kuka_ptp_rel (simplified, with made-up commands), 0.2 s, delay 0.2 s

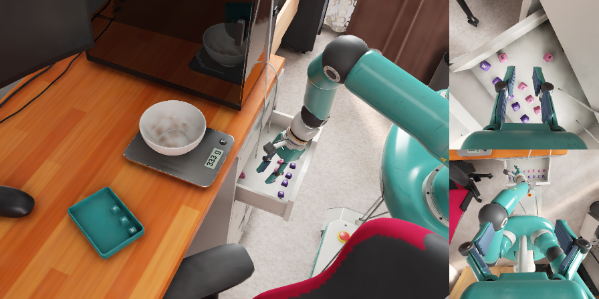R joints -40 34 44 -17 114 35, 438 -23 679, 0 0 -100, 0 -100 0, 96. L joints -22 82 98 -98 42 -7, 485 42 59, 33 29 -90, 82 -56 12, 30. Torso joints 455. Camera 346 884 1116, 20 -62 -76, -92 -38 7

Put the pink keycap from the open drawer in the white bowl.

R: PTP_REL {A1 0.00, A2 -0.06, A3 0.08, A4 0.00, A5 -0.03, A6 0.01}
L: PTP_REL {A1 -0.49, A2 1.58, A3 0.28, A4 -5.80, A5 3.58, A6 -0.12}
